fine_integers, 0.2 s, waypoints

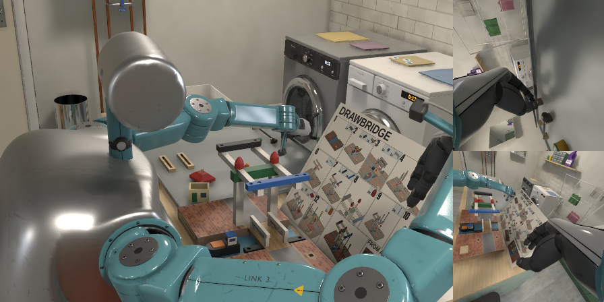R 507 -275 292, -27 27 -93, 71 71 0, 32, tips 15 23 124, 21 70 125, 4 70 125. L 757 571 34, -1 83 -56, -100 -1 0, 1, tips 15 -36 124, 16 -59 125, 7 -44 70. Base. Camera -40 -856 673, 35 85 -39, 93 -38 1
50746,-27544,29198,-10606,-25665,-2113,3192,1527,2331,12443,2089,7046,12515,431,7001,12531,75655,57058,3388,-16412,16201,8737,55,1530,-3597,12434,1581,-5898,12518,653,-4405,6966,0,0,0

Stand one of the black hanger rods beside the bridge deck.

50737,-27547,29203,-10607,-25667,-2114,3185,1543,2378,12440,2085,6985,12512,435,6991,12526,75655,57058,4788,-16402,16201,8732,42,1633,-4437,12189,1757,-5108,12246,649,-4401,6767,-5,0,0
